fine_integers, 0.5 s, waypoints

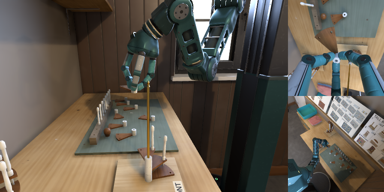R 486 285 224, 26 9 -96, -82 54 -17, 12, tips 0 -12 151, 13 7 151, -14 8 151. Base. Camera 473 779 337, -3 -96 -28, -100 3 -1
48614,28536,22435,-13901,25103,-710,1192,0,-1190,15115,1276,737,15115,-1398,807,15146,0,0,0

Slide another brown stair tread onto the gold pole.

45315,43679,29728,-19689,21450,760,74,-50,-437,14766,189,344,14537,-91,-47,14335,0,-1,1
